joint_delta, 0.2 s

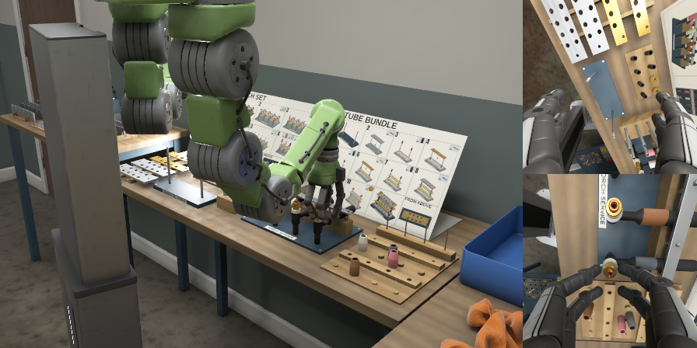R joints -29 8 25 83 113 155 121, 462 13 952, 0 -1 -100, 93 36 0, 23, tips 18 -19 147, 18 19 147, -18 19 147, -18 -19 147. L joints 61 -5 79 43 110 159 -135, 301 588 1069, 0 0 -100, 100 -9 0, 126, tips 18 74 147, 18 -74 147, -18 -74 147, -18 74 147. Torso joints 808. Base. Camera -263 -995 1529, 44 82 -35, 88 -48 0

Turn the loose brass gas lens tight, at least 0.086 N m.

R500498538450541457229499t500500500i500500499m500500500r500500500 B500500500
